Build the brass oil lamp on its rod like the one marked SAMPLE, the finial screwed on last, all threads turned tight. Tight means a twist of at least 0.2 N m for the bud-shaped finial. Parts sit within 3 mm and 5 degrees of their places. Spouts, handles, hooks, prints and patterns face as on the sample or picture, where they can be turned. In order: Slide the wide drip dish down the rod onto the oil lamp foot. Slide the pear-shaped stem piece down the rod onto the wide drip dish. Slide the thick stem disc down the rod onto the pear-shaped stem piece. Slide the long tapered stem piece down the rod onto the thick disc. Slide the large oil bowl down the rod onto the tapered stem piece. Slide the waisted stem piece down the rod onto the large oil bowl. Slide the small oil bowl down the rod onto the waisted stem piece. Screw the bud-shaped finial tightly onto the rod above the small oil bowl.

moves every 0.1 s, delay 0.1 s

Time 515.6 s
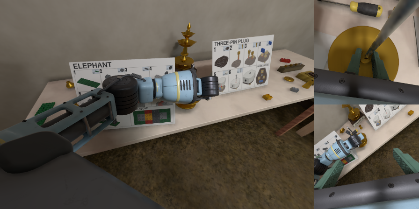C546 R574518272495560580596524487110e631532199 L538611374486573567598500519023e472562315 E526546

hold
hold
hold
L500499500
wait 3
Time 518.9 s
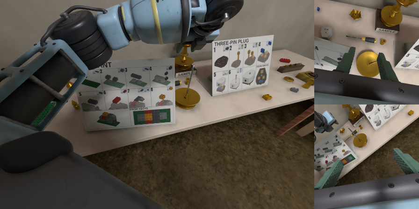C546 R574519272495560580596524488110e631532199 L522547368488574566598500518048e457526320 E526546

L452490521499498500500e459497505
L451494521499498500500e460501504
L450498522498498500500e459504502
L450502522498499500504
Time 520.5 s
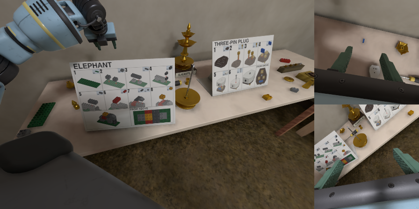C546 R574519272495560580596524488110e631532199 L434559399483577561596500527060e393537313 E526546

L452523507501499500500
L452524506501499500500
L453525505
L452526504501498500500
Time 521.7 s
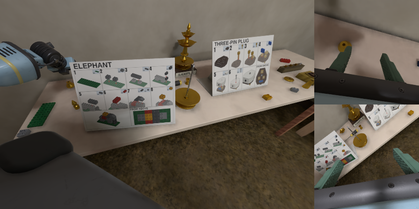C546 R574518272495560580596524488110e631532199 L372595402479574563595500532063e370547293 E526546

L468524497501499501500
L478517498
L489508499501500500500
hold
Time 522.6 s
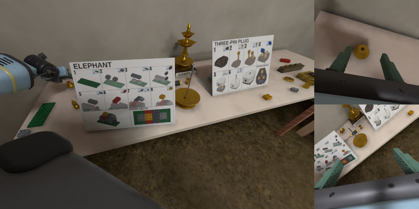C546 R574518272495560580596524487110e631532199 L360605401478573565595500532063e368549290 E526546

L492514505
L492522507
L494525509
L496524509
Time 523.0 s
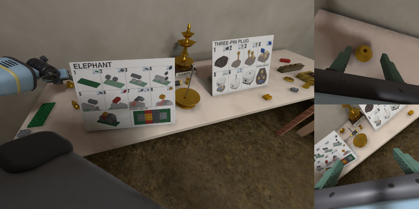C546 R574518272495560580596524488110e631532199 L357610403478573565595500532063e370551293 E526546

L497519507
L498514504
L499508503
L499504502
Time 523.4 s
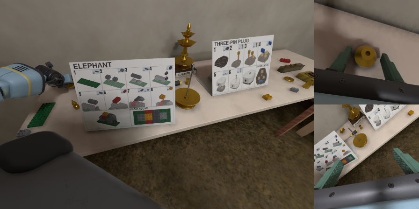C546 R574518272495560580596524488110e631532199 L356619406478573565595500532063e374555298 E526546

hold
hold
L500499500500500500460
L500499500500500500460
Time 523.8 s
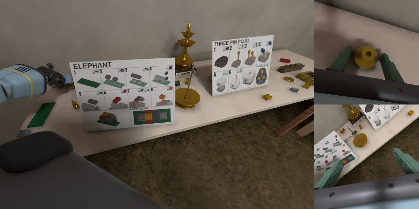C546 R574518272495560580596524488110e631532199 L356620406478573565595500532063e375555298 E526546

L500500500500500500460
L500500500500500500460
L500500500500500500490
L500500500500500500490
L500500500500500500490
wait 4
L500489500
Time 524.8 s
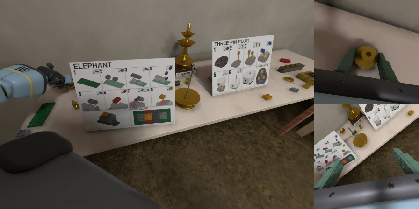C546 R574518272495560580596524488110e631532199 L356620406478573565595500532047e375555298 E526546

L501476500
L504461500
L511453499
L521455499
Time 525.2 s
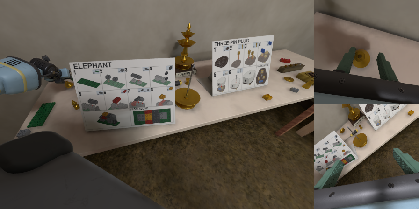C546 R574518272495560580596524488110e631532199 L357607406478573565595500533047e373552296 E526546

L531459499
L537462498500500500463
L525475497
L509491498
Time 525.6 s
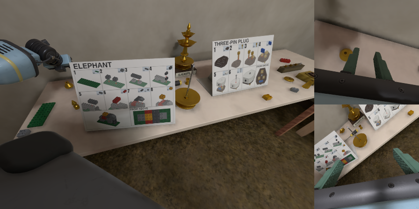C546 R574519272495560580596524487110e631532199 L370590406478573565595500532026e371548294 E526546

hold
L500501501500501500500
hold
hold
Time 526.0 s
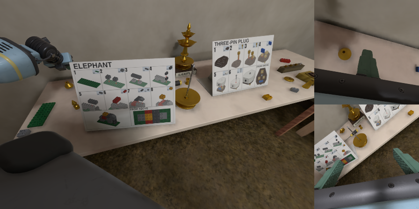C546 R574518272495560580596524488110e631532199 L371589405478573565595500532000e371547294 E526546

L492508498500500500523
L482517496500500500540
L472527493500500500540
L469532490500500500540
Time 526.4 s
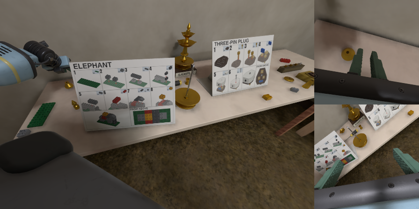C546 R574518272495560580596524488110e631532199 L366594404478573565595500532025e370548293 E526546

L474528489500499500532
L482519490
L492509494
L497503498
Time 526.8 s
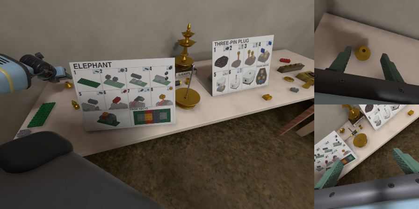C546 R575518272495560580596524488110e631532199 L356604400477573565595500533064e367549289 E526546

hold
hold
L499507503
L498515506500500499500
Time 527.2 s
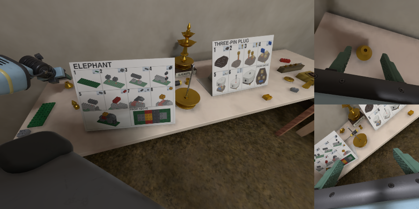C546 R574518272495560580596524488110e631532199 L356605400477573565595500533064e367549289 E526546

L497522508
L497525509
L497523508
L498518507
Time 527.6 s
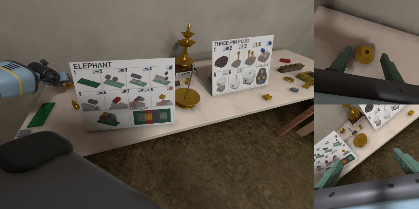C546 R574518272495560580596524488110e631532199 L354615403478573564595500533064e371552294 E526546

L498513505
L499508503
L499504501
hold
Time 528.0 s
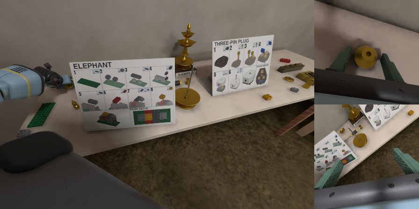C546 R574518272495560580596524488110e631532199 L354620405478573565595500533064e374555297 E526546

hold
L500499500500500500460
L500499500500500500460
L500500500500500500460
L500500500500500500490
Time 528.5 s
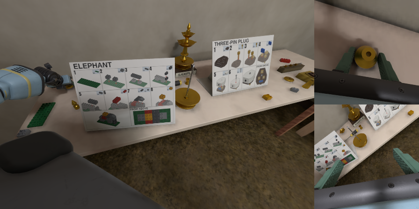C546 R574518272495560580596524488110e631532199 L354620405478573565595500533047e374556297 E526546

L500500500500500500490
L500500500500500500490
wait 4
L500489500
L501476500
L505460501500501500500
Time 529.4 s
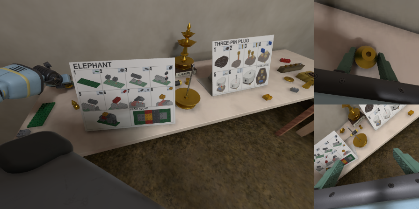C546 R575518272495560580596524487110e631532198 L354617405478573564595500533047e374555297 E526546

L511451501
L521450501500502500500
L531454502501503500500
L537458501501504500500
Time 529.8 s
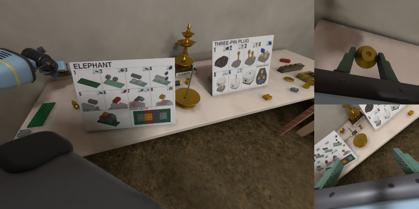C546 R574518272495560580596524487110e631532199 L359600405479574564595500531047e371550294 E526546

L539460498500504500500
L540461495500503500500
L541463493500503500500
L541465490500504500500
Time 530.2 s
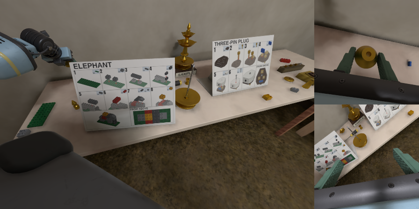C546 R574518272495560580596524487110e631532199 L378580404483573566597500525047e370547294 E526546

L542467488500504500500e501492502
L543467486500504500500
L543469483500504500500
L544472481500504500500
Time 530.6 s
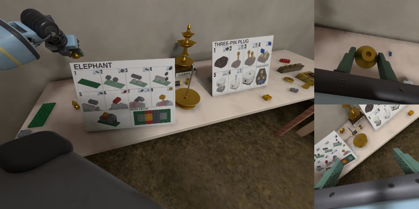C546 R575519273495560580596524488110e631532198 L396566399486573566598500520047e371544295 E526546

L544472480500505499500
L544475477500506499500
L544477475500507500500
Re500501500 L545479473500508500500e506493506
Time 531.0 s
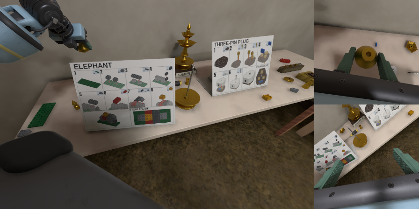C546 R575519273495560580596524487110e631532198 L415555389492573568599500512047e373543297 E526546

L545482471500510500500
L545484469500512500500
L545486468500513500500
L545488467499514499500
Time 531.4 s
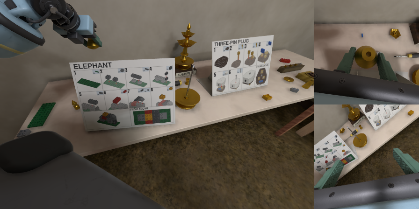C546 R575519272495560580596524487110e631532198 L434547377502573568600500497047e376540300 E526546

L545490465499515499500
L544492464500516500500e508494506
L544493463500517500500e508494507
L543494462500518500500e509493507
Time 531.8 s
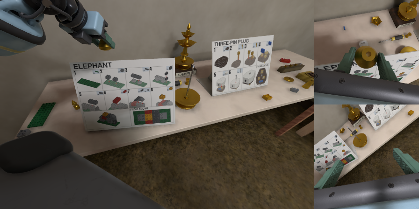C546 R575519272495560580596524487110e631532198 L454542361517573566597500474047e379538303 E526546

L541495464499518500500
L532497471499515499500
L522498480500510499500
L511499489500505500500
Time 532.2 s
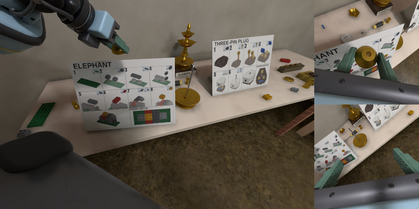C546 R574518272495560580596524488110e631532199 L469540348532573560588500453047e383536306 E526546

hold
hold
hold
L500500500
B501498502
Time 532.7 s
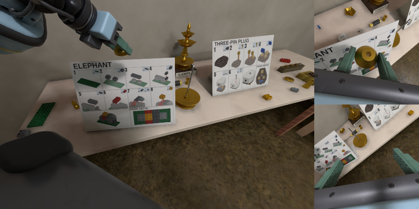C546 R574518272495560580596524488110e631532199 L471540346534573559587500450047e384535307 E526546

B502496504
B504493506
B505491507
B506489509
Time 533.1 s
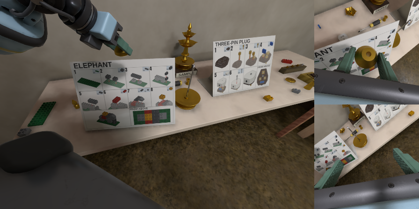C546 R575518272495560580596524487110e631532198 L471541346534573559587500450047e384535307 E526546

B507487511
B509485513
B510482515
B511480517
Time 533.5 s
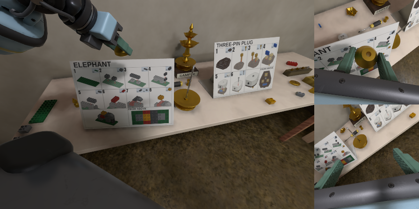C546 R575518272495560580596524487110e630532198 L471541346534573559587500450047e384535308 E526546

B511479518
B512477519
B514476521
B515474523
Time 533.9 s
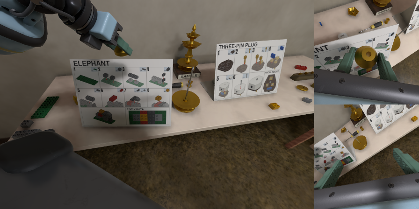C546 R574518272495560580596524487110e630532197 L471541346534573559587500450047e384535308 E526546

B516472524
B517470525
B518469527
B518468528
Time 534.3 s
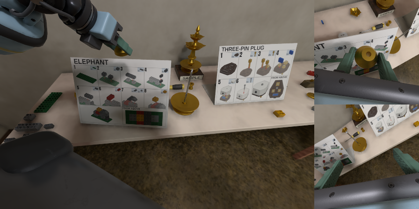C546 R574518272495560580596524487110e629532197 L471541346534573559587500450047e384535308 E526546

L500499500 B519467529
B519466529
B520464531
B521463531
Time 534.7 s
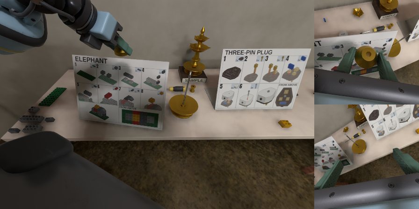C546 R574518272495560580596524487110e629532197 L471541346534573559587500450047e384535308 E526546

B522463532
B522463532
B522462533
B522461533
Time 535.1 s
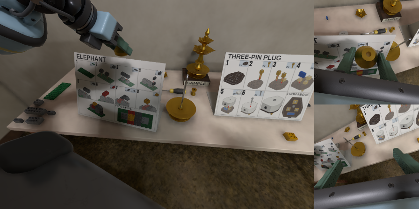C546 R574518272495560580596524487110e629532197 L471541346534573559587500450047e383535308 E526546

B522461534
B522461534
B523461534
B523461533
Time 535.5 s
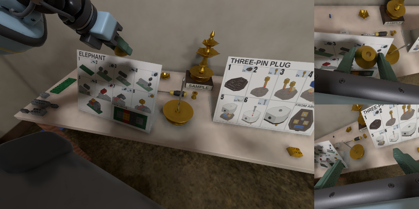C546 R574518272495560580596524487110e629532197 L471540346534573559587500450047e383535308 E526546

B522462533
B522462533
B522462533
B521462532
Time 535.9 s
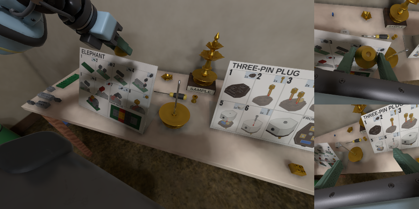C546 R575518272495560580596524487110e629532197 L471541346534573559587500450047e384535308 E526546

B520464531
B521464531
B520465530
B519466529
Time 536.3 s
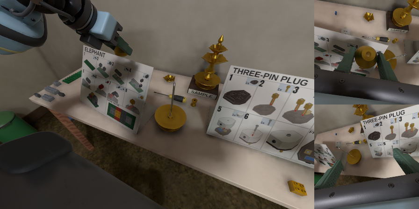C546 R574518272495560580596524487110e629532197 L471540346534573559587500450047e384535308 E526546

B519467528
B518469527
B517470526
B516472525
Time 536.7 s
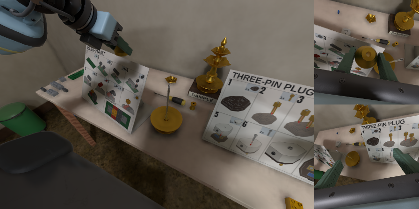C546 R574518272495560580596524487110e629532197 L471540346534573559587500450047e383535308 E526546

B515473523
B514475521
B513476520
B512478519
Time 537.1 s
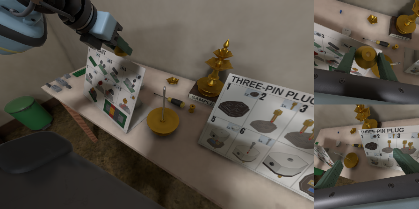C546 R574518272495560580596524487110e629532198 L471540346534573559587500450047e384535308 E526546

B511480517
B510482515
B509484514
B508486512
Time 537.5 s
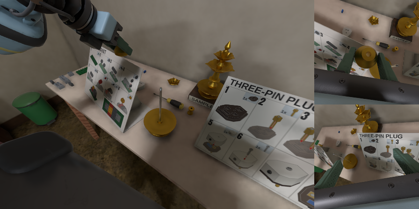C546 R574518272495560580596524488110e630532198 L471541346534573559587500450047e384535307 E526546

B507488510
B505491508
B504493506
B503495504
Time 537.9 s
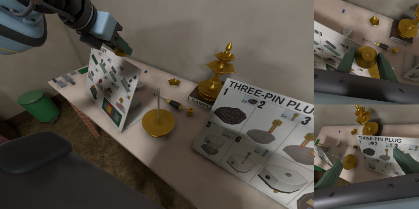C546 R574519272495560580596524488110e630532198 L471541346534573559587500450047e384535307 E526546

B501497503
hold
hold
hold
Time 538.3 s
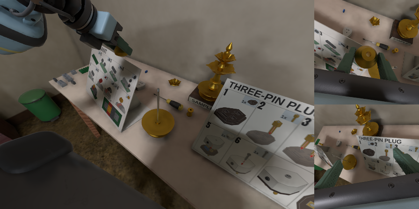C546 R574518272495560580596524488110e631532199 L471541346534573559587500450047e384535307 E526546

hold
hold
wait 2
E495500
E475500
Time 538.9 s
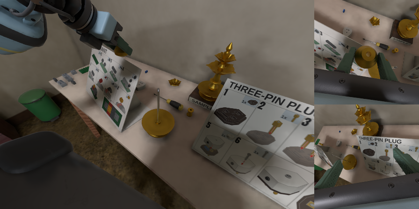C546 R574518272495560580596524488110e631532199 L471541346534573559587500450047e384535307 E526546

E443500
E409500
E384500
E375500
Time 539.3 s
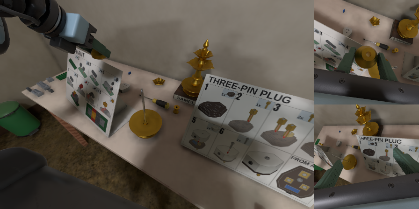C546 R564518286480560577597524507110e634532225 L448541338522573564595500468047e371535283 E514546

E383500
E408500
E444500
hold
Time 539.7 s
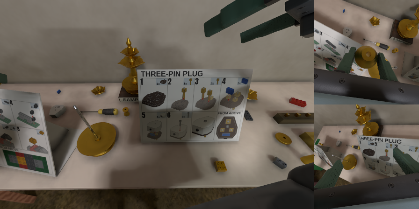C546 R527518311445560557581524553110e618532291 L401541300487573567598500519047e360535214 E485546

hold
hold
hold
hold
hold
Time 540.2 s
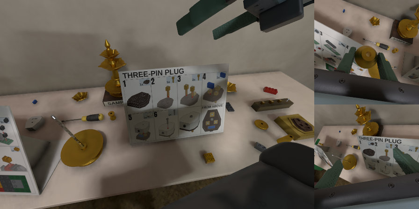C546 R520518313440560552576524560110e612532302 L395541290481573565596500528047e362535201 E480546

R511502502499502499500
R524505504497504497495
R539508505496507496500
R548511507496509495496
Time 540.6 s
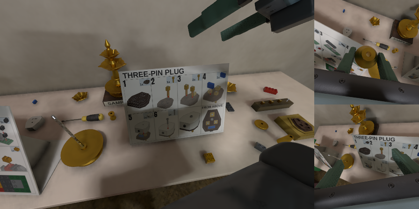C546 R527520314444564553579523556105e615533300 L395541290481573565596500527047e362535201 E480546

R552514507496508495500
R553516507495508494496
R552518506496508494500
R550521505497507495496
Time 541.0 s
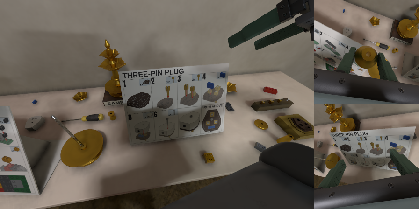C546 R549526317456571555587520544097e630537285 L395541290481573565596500527047e362535201 E480546

R550523504497505495500
R549525503498504496495e523502437
R547528502499504496500e518501434
R545530501500503496495e513504436
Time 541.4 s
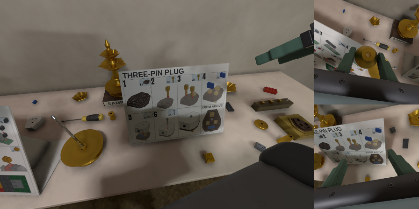C546 R571537319465576555592516537088e643539259 L395541290481573565596500527047e362535201 E480546

R542533500501501497500e505504442
R541534500501501497496e502506447
R539536500501502497500e498505456
R537538501501504497497e497506461
